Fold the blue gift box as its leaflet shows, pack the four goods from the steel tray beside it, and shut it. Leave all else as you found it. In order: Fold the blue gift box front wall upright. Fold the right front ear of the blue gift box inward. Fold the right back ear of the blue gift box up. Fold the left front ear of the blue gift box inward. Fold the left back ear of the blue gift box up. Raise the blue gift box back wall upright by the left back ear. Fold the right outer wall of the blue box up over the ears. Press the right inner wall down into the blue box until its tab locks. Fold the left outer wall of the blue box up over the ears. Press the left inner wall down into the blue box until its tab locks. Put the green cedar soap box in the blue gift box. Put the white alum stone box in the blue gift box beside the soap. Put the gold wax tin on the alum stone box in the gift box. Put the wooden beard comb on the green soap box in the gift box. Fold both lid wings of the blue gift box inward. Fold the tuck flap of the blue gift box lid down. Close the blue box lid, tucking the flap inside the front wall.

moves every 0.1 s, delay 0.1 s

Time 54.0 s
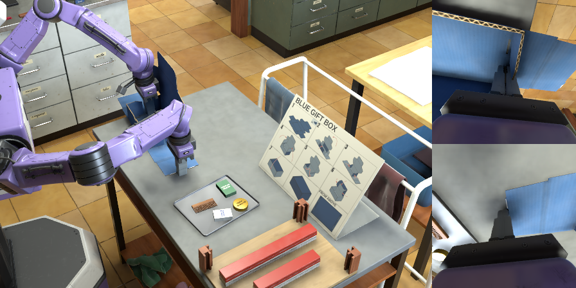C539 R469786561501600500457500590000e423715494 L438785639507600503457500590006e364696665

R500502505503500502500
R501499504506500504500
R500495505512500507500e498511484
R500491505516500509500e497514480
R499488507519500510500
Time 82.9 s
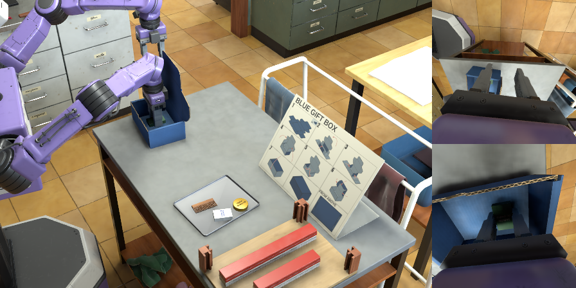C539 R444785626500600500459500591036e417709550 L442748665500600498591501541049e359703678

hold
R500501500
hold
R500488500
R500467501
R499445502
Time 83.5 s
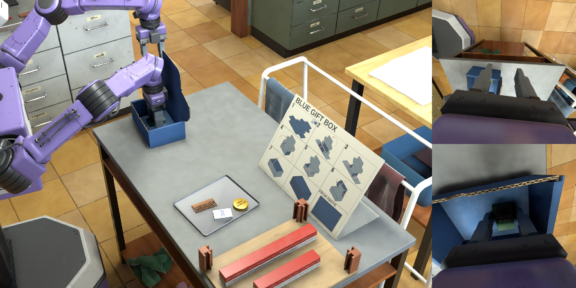C539 R444784626500600500459500591052e417708549 L442748665500600498591501541049e359703678

R499432502e487480499
R502437492500501500497e491480491
R508453473e498480475
R514473453499502500500e505480458
R518488439500503500500e508482446
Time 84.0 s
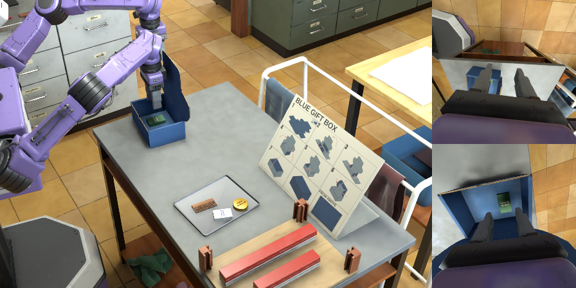C539 R445762623500600500460500591049e414699543 L442748666500600498591501541049e359703678

R520498433500504500497e509487440
R521503430e507491439
R522505429499503501500e505496440
R522505429499503501500e503499441
R523506429499504500497e501503443
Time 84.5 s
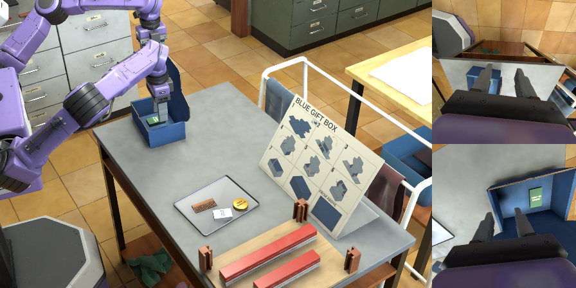C539 R453761597500600500464500593046e416696519 L442748665500600498591501541049e359703678

R525507429499504500500e500506445
R527508430499504500500e498509449
R530509431499505500500e498511453
R532510433499505500500e498514457
R534510434500505500500
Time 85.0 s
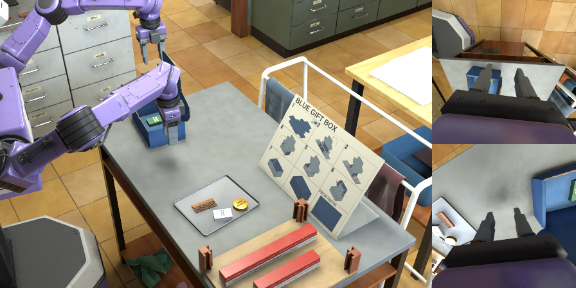C539 R463764570500600500469500595043e416699499 L442748665500600498591501541049e359703678

R536511435500505500497
R538511437500505500500
R539512438499506500500e501518477
R539512438499506500500e503519481
R540512438499506500500e504520484
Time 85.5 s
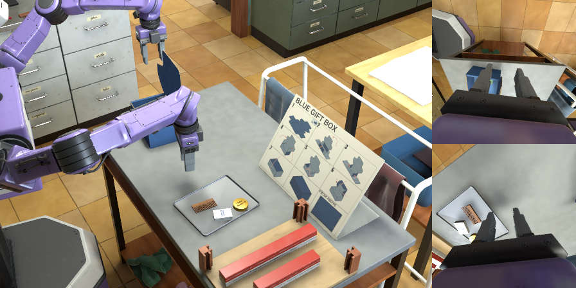C539 R478768545500600500476500597040e416706488 L442748665500600498591501541049e359703678

R540512438499506500500e505519488
R540512439500506500500
R540512439499505500500
R534510448500504499500
R522507466499503499500
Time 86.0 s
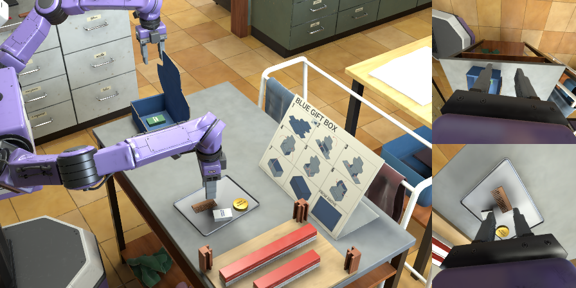C539 R493772521499600500483500599040e418713485 L442748665500600498591501541049e359703678

hold
hold
hold
R501499500500500500500
hold
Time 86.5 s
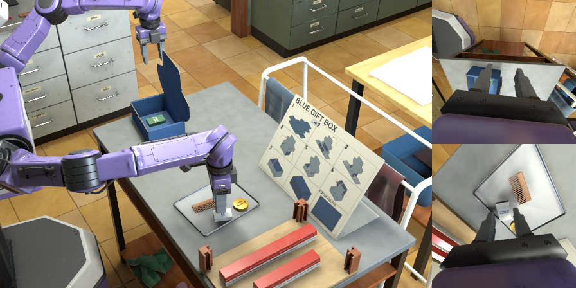C539 R497774515500600500485500599040e419714485 L442748665500600498591501541049e359703678

R500500500
R499507500
R497519500
R496528500
R497531500e501512493
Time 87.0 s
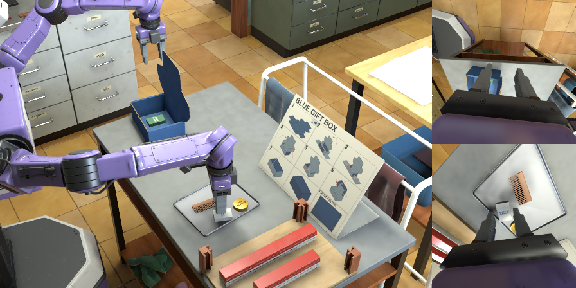C539 R497777515500600500485500599040e419715485 L442748665500600498591501541049e359703678

R498524500
R499515500
hold
hold
hold
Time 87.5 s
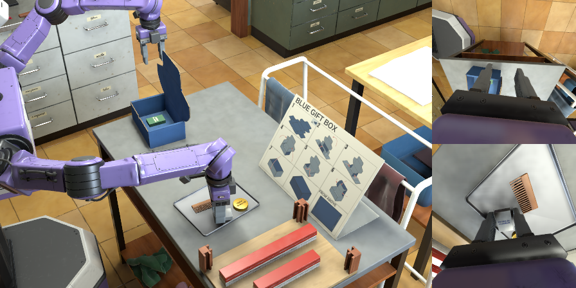C539 R497784515500600500485500599040e420717484 L442748665500600498591501541049e359703678

R500500500500500500497
hold
R500500500500500500497
hold
R500500500500500500497
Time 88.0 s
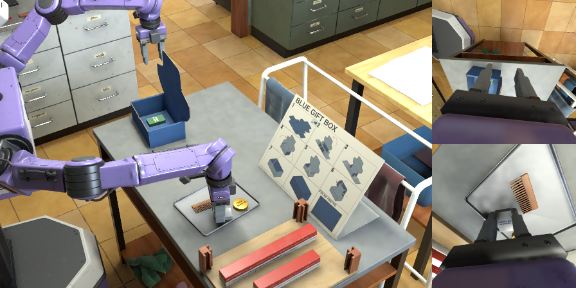C539 R497784515500600500485500599033e420717484 L442748665500600498591501541049e359703678

hold
hold
R500500500500500500497
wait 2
R498478503
R495459508
R485452523500498500500
R474460539500496500500e491479503
R466474552500495500500e491481503
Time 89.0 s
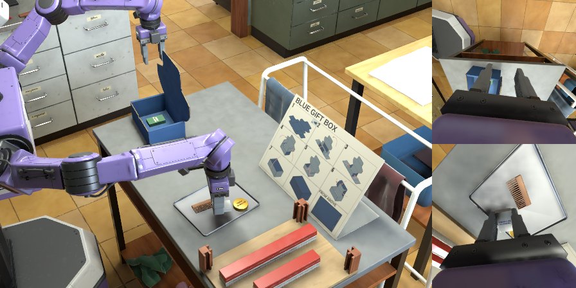C539 R494774518500600500484500599032e417712484 L442748665500600498591501541049e360703678

R462483558500495500500e493483506
R460488561500495500500e495483510
R459490562500494500500e497482514
R458490563500494500500e498482518
R459491563500494501500e499482522
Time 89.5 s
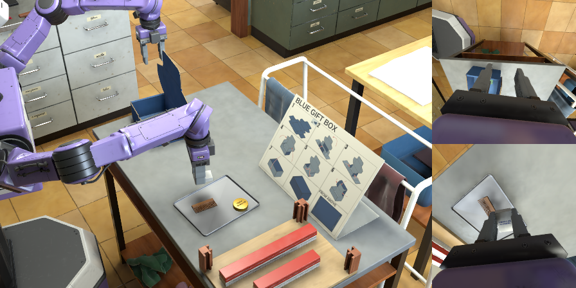C539 R480767541500600499477501597032e415705488 L442748665500600498591501541049e359703678

R460491564500494501500e500483527
R461491564500494501500e501483531
R463492565501495500500e502484535
R465492566501495500500e502486539
R468493567501495500500e502488544
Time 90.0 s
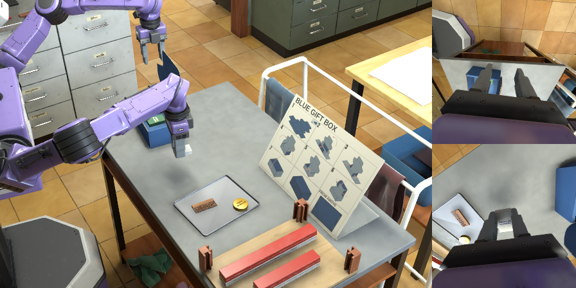C539 R465764566500600499470501595032e416698501 L442748665500600498591501541049e360703678

R470494569500495500500e502491549
R472494570500495500500
R473495570500494500500
R475495571501495500500
R476498569501495500500e498505556
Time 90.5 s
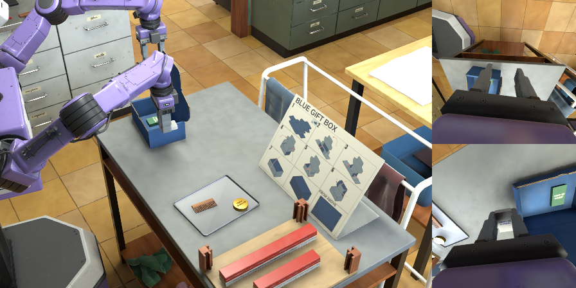C539 R454761593500600499463501593032e416695522 L442748665500600498591501541049e359703678

R481515556501496500500
R487535539501497500500
R494555520
R499563507501499500500e514522509
R501555500
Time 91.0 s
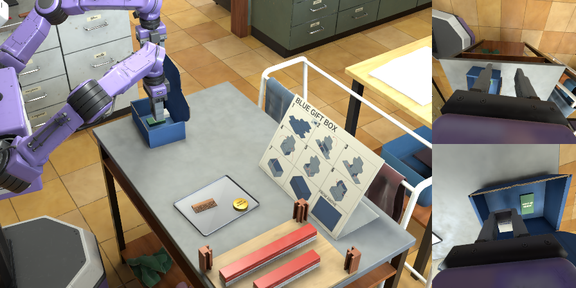C539 R448772611500600499459501591032e418701535 L442748666500600498591501541049e359703678

R501541498
R501523498
R500511499
hold
hold
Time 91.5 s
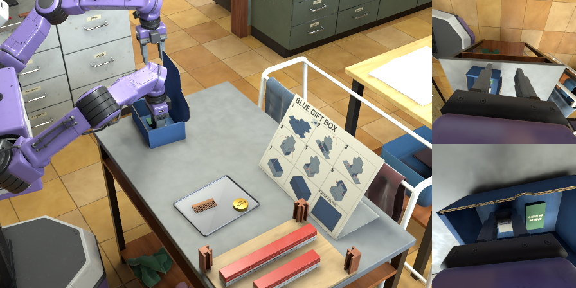C539 R448784611500600500459500591032e420704535 L442748665500600498591501541049e359703678

hold
R500500500
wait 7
R500500500500500500516
hold
hold
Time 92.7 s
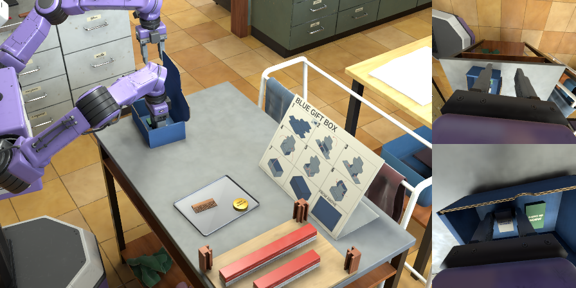C539 R448784611500600500459500591048e420704536 L442748665500600498591501541049e359703678

hold
R500495500
R500477501
R500456501
R499439502e487481496
R500435498500501500500e487480494
R506448482500507500500e490482482
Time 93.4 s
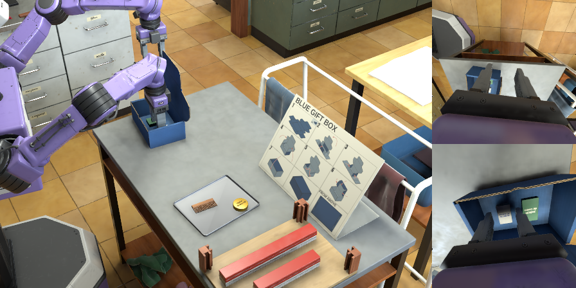C539 R448771611500600500459500591048e417699534 L442748665500600498591501541049e360703678

R512466462500513500504e493483469
R518485445500518500500e496486457
R521496437500521501504e497490451
R523503434500523501500e497493451
R525506433499524501500e497497452
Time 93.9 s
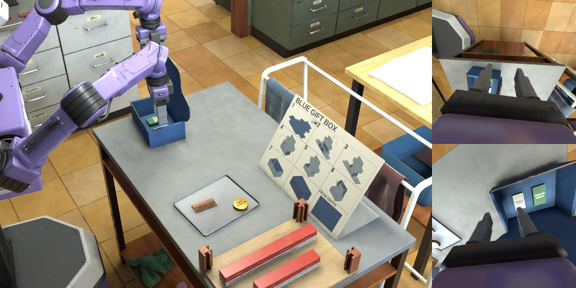C539 R453761595500600500477500597054e415694519 L442748665500600498591501541049e360703678

R529508433499524500500e497500456
R532508435499524500500e497503461
R537509438500525500500e499506467
R541509441500525500500e501508474
R545510444499525500500e504511481
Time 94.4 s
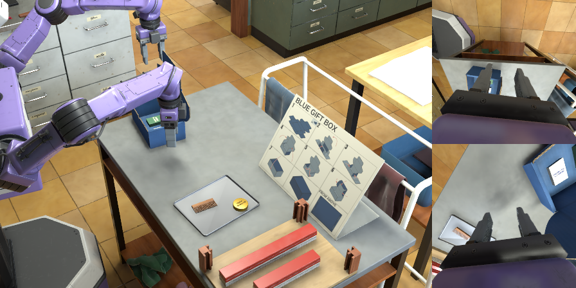C539 R465764570500600500510500600054e414695504 L442748665500600498591501541049e359703678

R548510447499525500500
R550511449499525500500
R552511451499524500500
R554511451499524499500
R554512452499524499500e518523506
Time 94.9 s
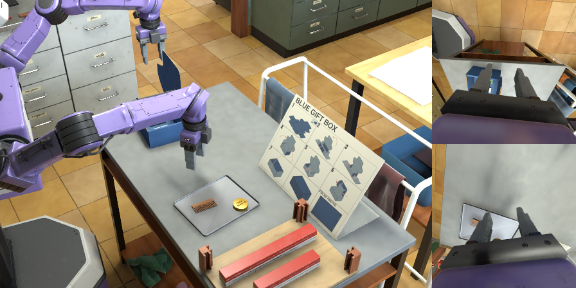C539 R484768549499600500542500591054e418700502 L442748665500600498591501541049e359703678

R554511452500524499500
R554512453500524499500
R553511454500524499500
R550510457499523499500
R537507469499517499500
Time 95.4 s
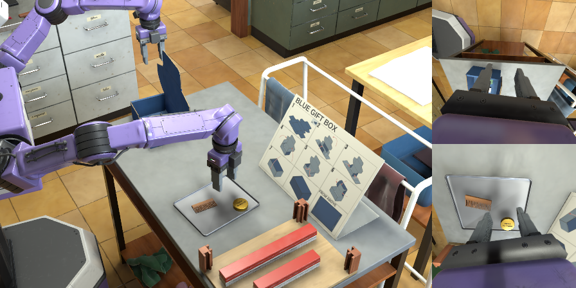C539 R505772530499600500569500572054e427713508 L442748665500600498591501541049e359703678

R521505482
R509502494
hold
hold
hold
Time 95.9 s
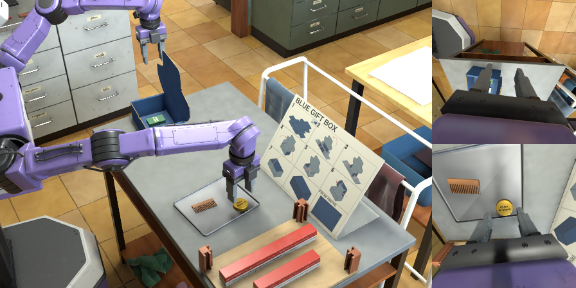C539 R512774524500600500577500563054e430720512 L442748665500600498591501541049e359703678

R500513501500500500503
R500526501
R500533500
R500531500
R500520500
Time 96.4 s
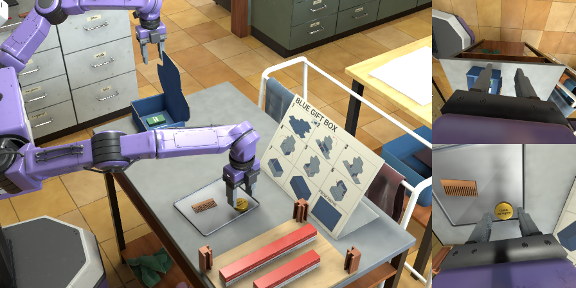C539 R513781525500600500577501563057e430722511 L442748665500600498591501541049e359703678

hold
R499504500
hold
hold
R500500500500500500497
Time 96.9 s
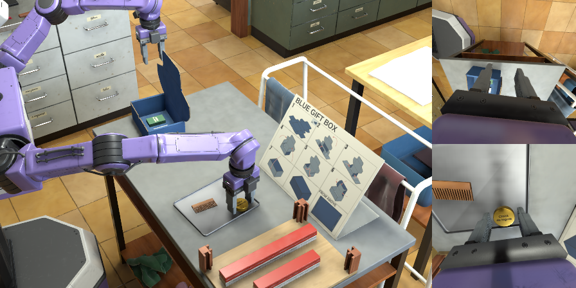C539 R512785524500600500577500563057e430722510 L442748665500600498591501541049e359703678

hold
R500500500500500500497
hold
R500499500500500500497
hold
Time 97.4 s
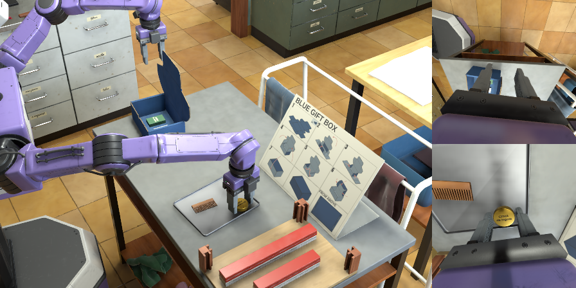C539 R512785524500600500577500563048e430722511 L442748665500600498591501541049e359703678

R500499500500500500497
hold
R500500500500500500497
hold
R500500500500500500497
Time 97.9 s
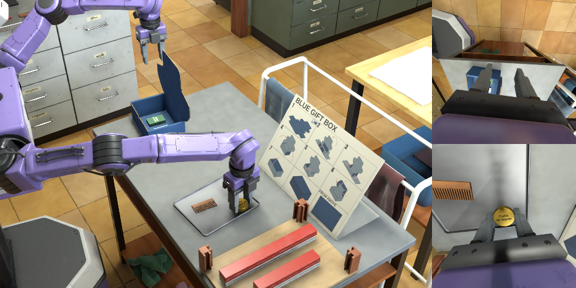C539 R513785524500600500577500563043e430722511 L442748665500600498591501541049e359703678

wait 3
R498478502500499500500
R494458506500497500500
R480452518500491500500e486466488
R465460530500485500500
R453474540500479500500
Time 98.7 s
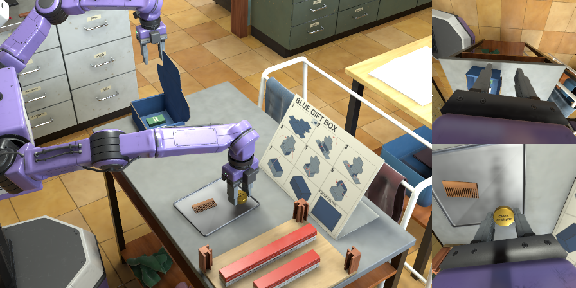C539 R510774527500600500574501567043e427714508 L442748665500600498591501541049e360703678

R447482545500476500500
R443488548500475500500
R442490549500475501500e479473486
R442491549501474501500e482478490
R443491550501474501500e484482494
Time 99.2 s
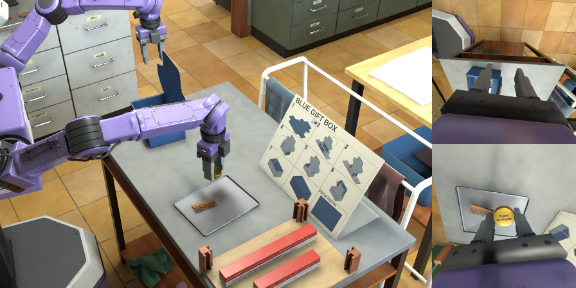C539 R489767545500600499550500587043e418700501 L442748665500600498591501541049e360703678

R444491551500474501500e487484500
R445491553500474501500e490486507
R449492556500474501500e494488515
R453493559500474501500e497491522
R459493563500474501500e500493530
